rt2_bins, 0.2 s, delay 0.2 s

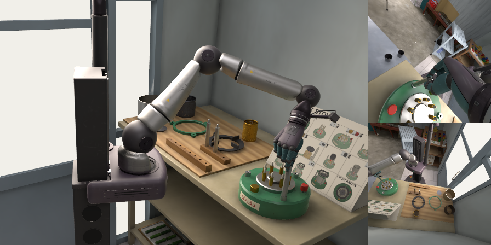R 520 -184 196, 0 -1 -100, -76 -65 0, 4, tips 15 33 124, 16 58 125, 6 45 62, -10 43 56, -22 42 51. Base. Camera -98 -1204 776, 23 90 -37, 97 -22 6

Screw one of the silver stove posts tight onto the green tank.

0 128 128 128 128 128 128 255 128 128 128 128 128 128 128 128 128 128 128 128 128 128 128 128 128 128
